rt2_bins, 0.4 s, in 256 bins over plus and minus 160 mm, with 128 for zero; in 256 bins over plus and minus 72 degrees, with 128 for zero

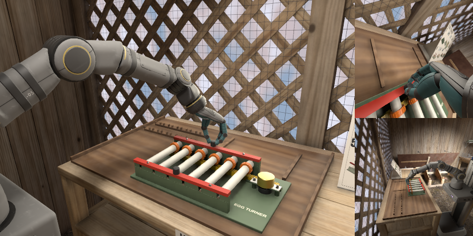R 645 -179 953, -1 0 -100, 50 -86 0, 11, tips 13 25 104, 18 49 106, 3 48 105. Base. Camera -17 -562 1300, 74 58 -34, 61 -79 -4

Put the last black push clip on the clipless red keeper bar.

0 128 128 128 128 128 128 218 127 121 130 128 133 129 128 130 128 128 128 128
